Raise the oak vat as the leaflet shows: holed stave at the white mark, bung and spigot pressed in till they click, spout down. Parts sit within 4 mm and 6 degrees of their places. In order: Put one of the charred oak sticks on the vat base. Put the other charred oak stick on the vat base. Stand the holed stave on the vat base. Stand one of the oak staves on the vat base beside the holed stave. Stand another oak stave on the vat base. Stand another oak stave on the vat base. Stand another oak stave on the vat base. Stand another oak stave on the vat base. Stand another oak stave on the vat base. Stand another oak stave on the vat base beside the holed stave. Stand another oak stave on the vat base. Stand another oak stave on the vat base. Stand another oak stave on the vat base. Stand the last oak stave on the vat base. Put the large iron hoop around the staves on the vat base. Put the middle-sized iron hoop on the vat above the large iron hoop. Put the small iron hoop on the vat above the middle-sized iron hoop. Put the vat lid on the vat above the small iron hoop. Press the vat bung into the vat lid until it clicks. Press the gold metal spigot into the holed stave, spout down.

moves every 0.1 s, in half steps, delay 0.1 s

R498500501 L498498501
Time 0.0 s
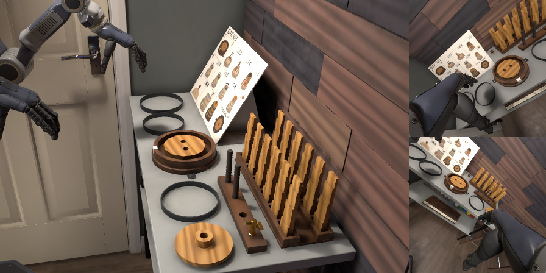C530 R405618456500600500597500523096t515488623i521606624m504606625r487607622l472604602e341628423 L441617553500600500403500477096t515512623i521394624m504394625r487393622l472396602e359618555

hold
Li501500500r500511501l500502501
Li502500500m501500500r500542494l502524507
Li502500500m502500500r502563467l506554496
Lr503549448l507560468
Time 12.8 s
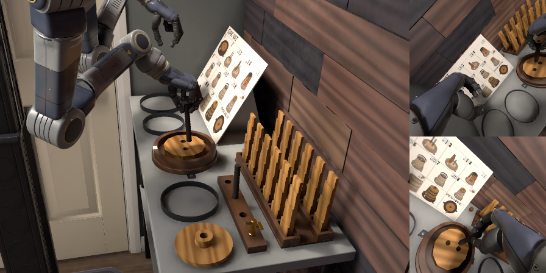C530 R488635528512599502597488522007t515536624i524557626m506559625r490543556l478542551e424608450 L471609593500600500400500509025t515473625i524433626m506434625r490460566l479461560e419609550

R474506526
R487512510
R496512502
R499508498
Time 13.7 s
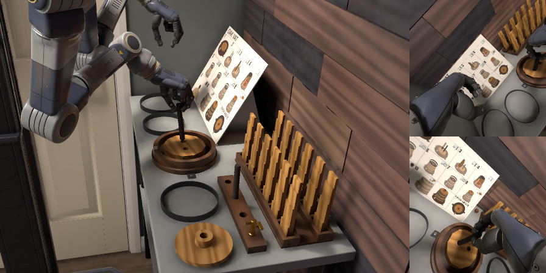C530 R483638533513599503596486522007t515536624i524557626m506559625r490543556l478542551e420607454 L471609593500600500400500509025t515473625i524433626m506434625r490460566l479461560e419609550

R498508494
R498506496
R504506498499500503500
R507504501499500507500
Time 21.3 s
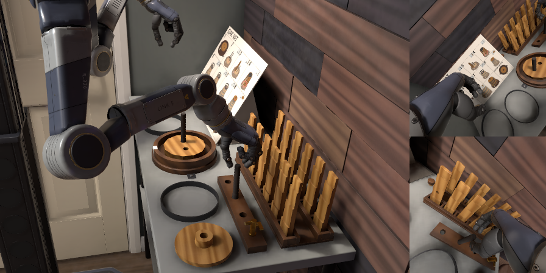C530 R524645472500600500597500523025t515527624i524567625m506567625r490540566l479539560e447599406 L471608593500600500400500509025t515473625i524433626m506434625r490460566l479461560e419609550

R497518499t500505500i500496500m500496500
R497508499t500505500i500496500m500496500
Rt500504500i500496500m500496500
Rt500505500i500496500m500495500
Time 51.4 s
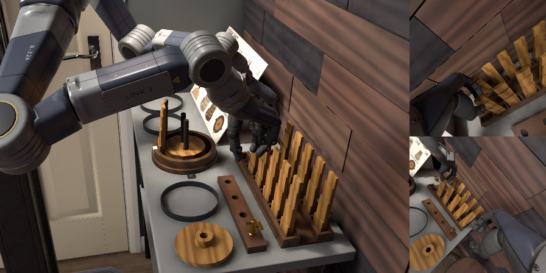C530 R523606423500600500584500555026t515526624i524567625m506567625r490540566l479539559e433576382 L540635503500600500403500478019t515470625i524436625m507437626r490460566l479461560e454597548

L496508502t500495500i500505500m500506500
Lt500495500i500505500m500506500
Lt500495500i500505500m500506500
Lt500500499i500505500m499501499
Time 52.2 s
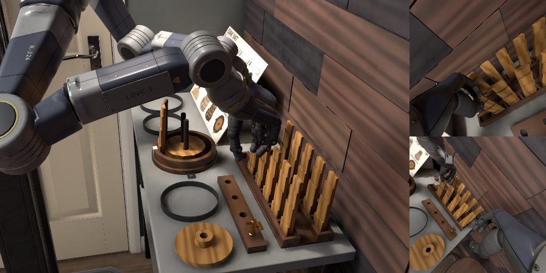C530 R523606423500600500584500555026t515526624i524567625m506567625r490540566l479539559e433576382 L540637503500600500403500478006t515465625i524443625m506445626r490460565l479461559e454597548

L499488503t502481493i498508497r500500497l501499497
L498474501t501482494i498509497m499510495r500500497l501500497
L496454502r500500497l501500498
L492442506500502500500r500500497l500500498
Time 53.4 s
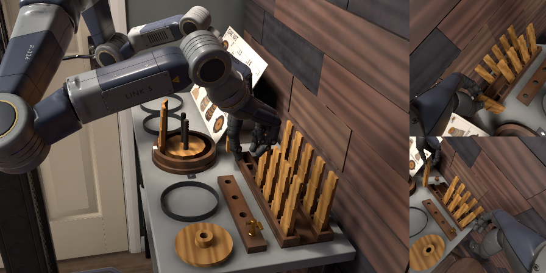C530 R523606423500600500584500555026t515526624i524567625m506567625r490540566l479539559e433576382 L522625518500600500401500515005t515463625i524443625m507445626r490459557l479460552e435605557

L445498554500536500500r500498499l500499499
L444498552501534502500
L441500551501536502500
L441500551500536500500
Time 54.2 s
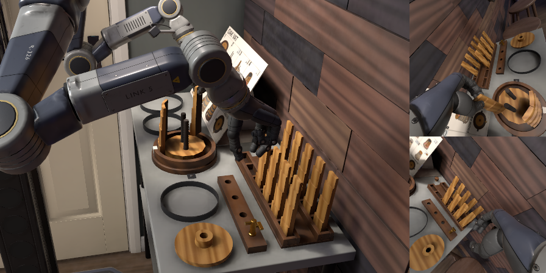C530 R523606423500600500584500555026t515526624i524567625m506567625r490540566l479539559e433576382 L496625539502600499423502564005t515463625i524443625m507445626r490457556l478459551e412610549

L426506531490530491500
L430508525487528490500
L443508520490522491500
L459506515491514495500
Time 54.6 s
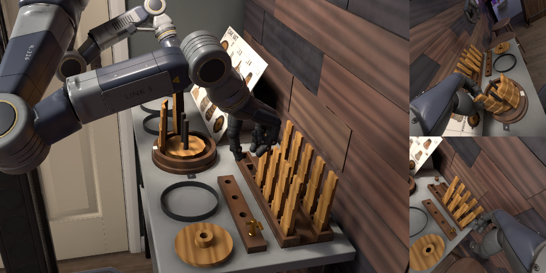C530 R523606423500600500584500555026t515526624i524567625m506567625r490540566l479539559e433576382 L481626545508599490439513578005t515463625i524443625m507445626r490457556l478459551e404609539

L472506510495510498500
L483504507497506499500
L489502505497504499500
L490500502498502501500
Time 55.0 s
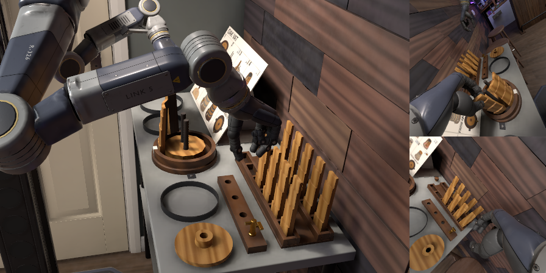C530 R523606423500600500584500555026t515526624i524567625m506567625r490540566l479539559e433576382 L477627547510598486444517581005t515463625i524443625m507445626r490457556l478459551e403608536

hold
hold
hold
L495502493501500497500
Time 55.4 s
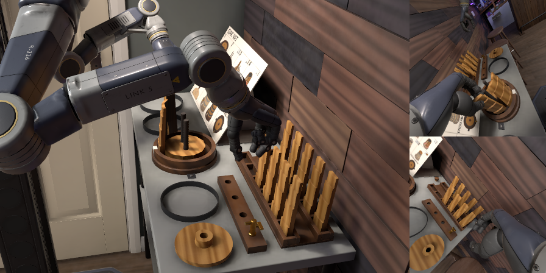C530 R523606423500600500584500555026t515526624i524567625m506567625r490540566l479539559e433576382 L476627547510598485445517581005t515463625i524443625m507445626r490457556l478459551e403608536

L490504487503498497500
L490506487501496497500e489494468
L492508492499494498500e493494473
L494506500500494500500
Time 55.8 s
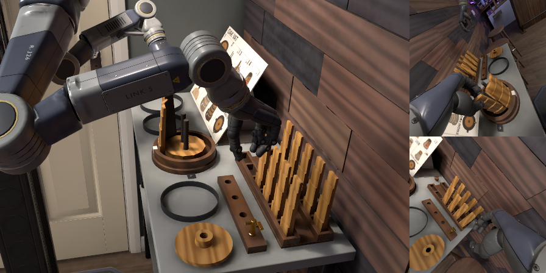C530 R523606423500600500584500555026t515526624i524567625m506567625r490540566l479539559e433576382 L475628544512598486443518580005t515463625i524443625m507445626r490457556l478459551e401607531

L493504503500496500500
L492504506500496500500
L490504507500496500500
L490504507
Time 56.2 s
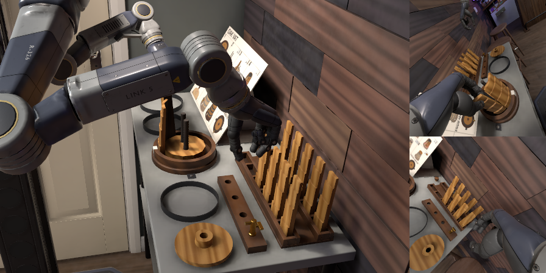C530 R523606423500600500584500555026t515526624i524567625m506567625r490540566l479539559e433576382 L474629545512598487440518578005t515463625i524443625m507445626r490457556l478459551e400606528

L493504503500498500500
L505506491507498506500
L516508480514500512500
L513504484509500507500
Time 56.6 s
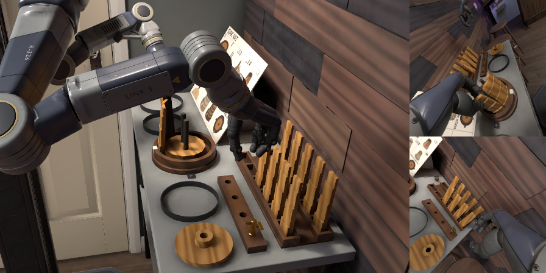C530 R523606423500600500584500555026t515526624i524567625m506567625r490540566l479539559e433576382 L474631544509599491439513578005t515464625i524443625m507445626r490457556l478459551e399606527

hold
L496498502500500500500
hold
hold
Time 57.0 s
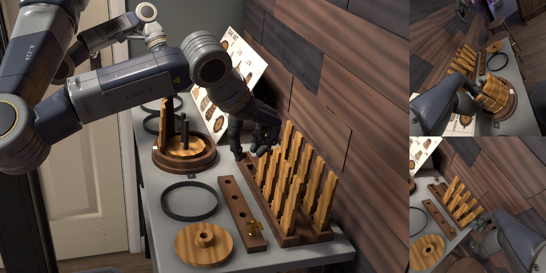C530 R523606423500600500584500555026t515526624i524567625m506567625r490540566l479539559e433576382 L475631542507600494439509578005t515464625i524443625m507445626r490457556l478459551e399606529

L501504497503500501500
L504510494504498505500
L505512491505498507500
L507514491507498506500t500482493
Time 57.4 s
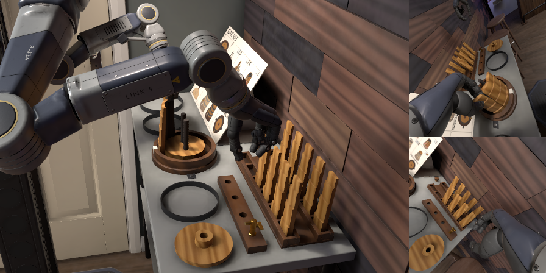C530 R523606423500600500584500555026t515526624i524567625m506567625r490540566l479539559e433576382 L476633541504600496438506578005t515464625i524443625m507445626r490457556l478459551e398607530

L505514491506498504500
L503510492505498502500t500487496i499506498m499507497
Lt500496499i500502499m500503499
L498502501t500501500i500499500m500499500
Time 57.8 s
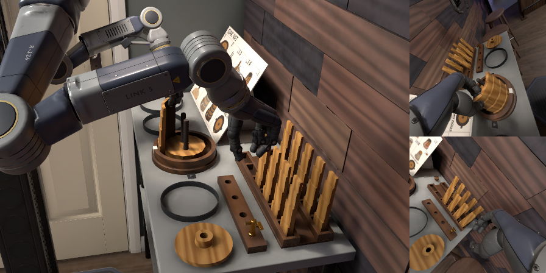C530 R523606423500600500584500555026t515526624i524567625m506567625r490540566l479539559e433576382 L477635539501600500437501577005t515464625i524443625m507444626r490457556l478459551e398607531

Lt500502500i500498500m500498500
Lt500503500i500496500m500497500
Lt501504500i500496500m500496500
Lm500495499r500502504l500501503
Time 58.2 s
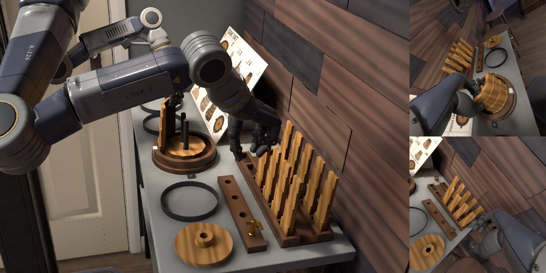C530 R523606423500600500584500555026t515526624i524567625m506567625r490540566l479539559e433576382 L478636539501600500437500577011t515467625i524440625m507442626r490457556l478459551e398607531

Lt500501499m499497499r500501504
Lr500502507l501502506
Lt500499500l501501503
L496496502t500504500i500496500m500496500r500500503
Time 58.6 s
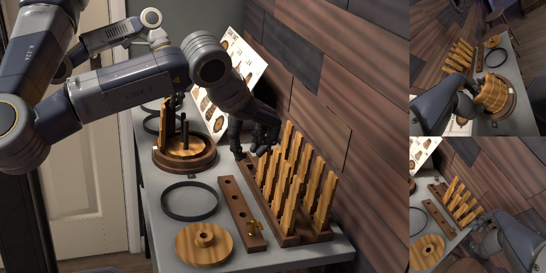C530 R523606423500600500584500555026t515526624i524567625m506567625r490540566l479539559e433576382 L477636539501600500437501577016t515469624i524438625m506438625r490459562l478461556e398607531

L496488502r500500502l500500502
L498476501r500500502
L500456500r500500502
L504442498498498501500l500500502
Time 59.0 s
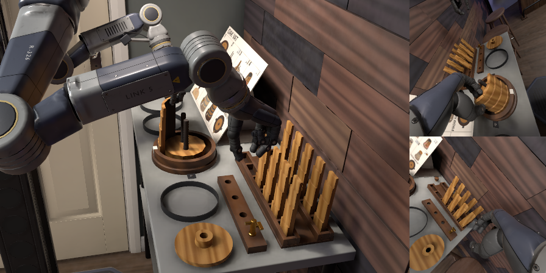C530 R523606423500600500584500555026t515526624i524567625m506567625r490540566l479539559e433576382 L478632539501600500437500577023t515472624i524434625m507434625r490460565l478461558e398607532

L523452492498490501500r500500501
L544472486500482500500
L565488475500474500500
L580498468498468501500l501500500
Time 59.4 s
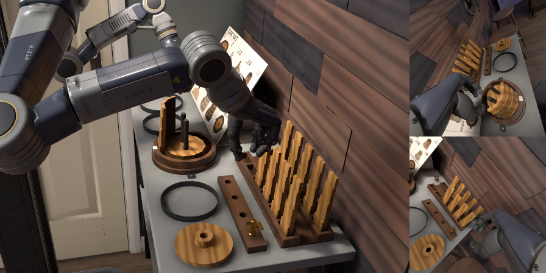C530 R523606423500600500584500555026t515526624i524567625m506567625r490540566l479539559e433576382 L485623537501600500429500571024t515473624i524434625m507434625r490460566l478461559e403609540

L587500465498466501500
L590500466499464498500
L588500467499464498500
L587502465499464498500
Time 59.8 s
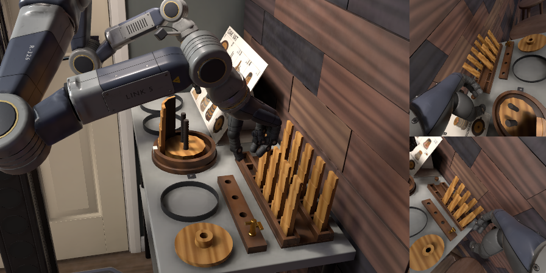C530 R523606423500600500584500555026t515526624i524567625m506567625r490540566l479539559e433576382 L505623529499600500413499550024t515473624i524434625m507434625r490460566l479461559e415609553

L589502464499464498500
L589500464499464498500
L590500466499464498500
L590500466499464498500
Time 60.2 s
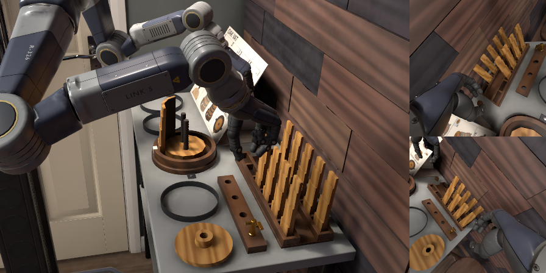C530 R523606423500600500584500555026t515526624i524567625m506567625r490540566l479539559e433576382 L525624521499600500403499525024t515473624i524434625m507434625r490460566l479461559e435605561

L590500466499464498500e590458486
L588500467499464498500e587452474
L588500467499464498500e583448460
L584502467499466498500
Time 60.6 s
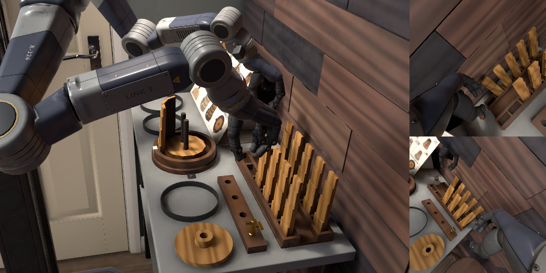C530 R523606423500600500584500555026t515526624i524567625m506567625r490540566l479539559e433576382 L545624513499600500400499498024t515473624i524434625m507434625r490460566l479461559e455596558

L569510473499472498500
L549520483499478498500
L526526494499488498500
L506524500
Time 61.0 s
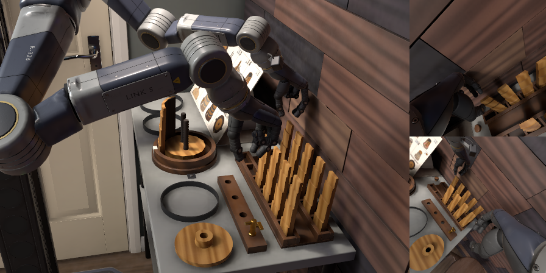C530 R523606423500600500584500555026t515526624i524567625m506567625r490540566l479539559e433576382 L560627507499600499402499479024t515473624i524434625m507434625r490460566l479461559e468585548

L499514503
hold
hold
L496500502
hold
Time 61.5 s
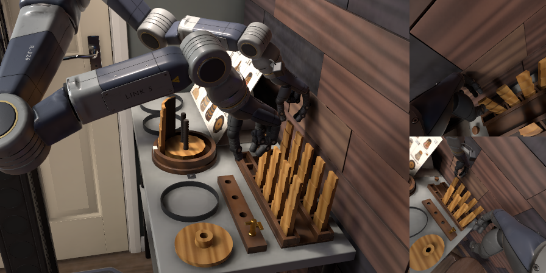C530 R523606423500600500584500555026t515526624i524567625m506567625r490540566l479539559e433576382 L560630507500600499402500478024t515473624i524434625m507434625r490460566l479461559e468585546

hold
L497506503500498500500
L497514503
L497522503
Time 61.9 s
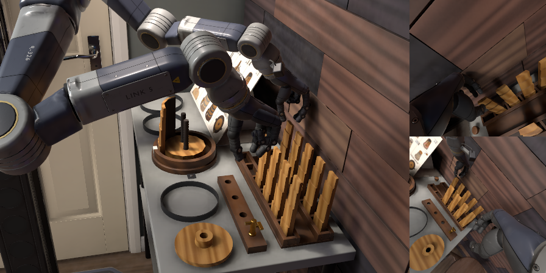C530 R523606423500600500584500555026t515526624i524567625m506567625r490540566l479539559e433576382 L560631507500600499403500478024t515473624i524434625m507434625r490460566l479461559e468585546

L499526503502500499500t500496500i500504500m500504500
L499524503i500505500m500505500
L498516501t500496500i500505500m500505500
L496508502t500496500i500505500m500505500
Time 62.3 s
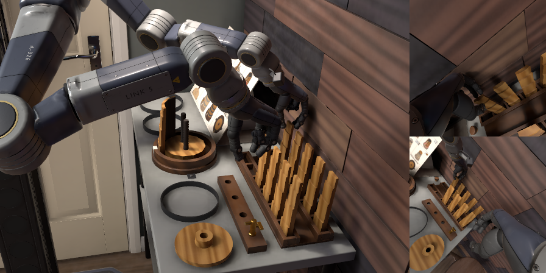C530 R523606423500600500584500555026t515526624i524567625m506567625r490540566l479539559e433576382 L561636508500600500403500477018t515470624i524437625m507437625r490460566l479461559e468585545

Li500505500m500505500
Lt500496500i500506500m500505500
Lt500496500i500506500m500505500
Lt500501500m500503500
